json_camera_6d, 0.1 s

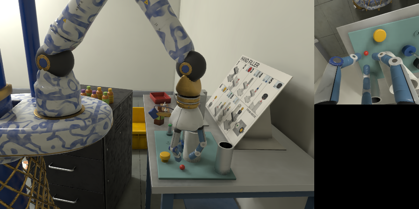R 75 139 704, -4 93 37, 64 -27 72, 30, tips 0 -23 147, 20 12 147, -20 12 147. Base. Camera 1234, 5 -94 -35
{"arm": {"position": [0.075, 0.139, 0.704], "rotation": [-0.770, -0.262, 0.582, 0.637, -0.265, 0.724], "gripper": 0.030, "thumb": [0.000, -0.023, 0.147], "index": [0.020, 0.012, 0.147], "middle": [-0.020, 0.012, 0.147]}, "base": [0.000, 0.000, 0.000]}

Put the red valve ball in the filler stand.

{"arm": {"position": [0.076, 0.151, 0.707], "rotation": [-0.765, -0.268, 0.586, 0.644, -0.306, 0.701], "gripper": 0.028, "thumb": [0.000, -0.022, 0.147], "index": [0.019, 0.011, 0.147], "middle": [-0.019, 0.011, 0.147]}, "base": [0.000, 0.000, 0.000]}
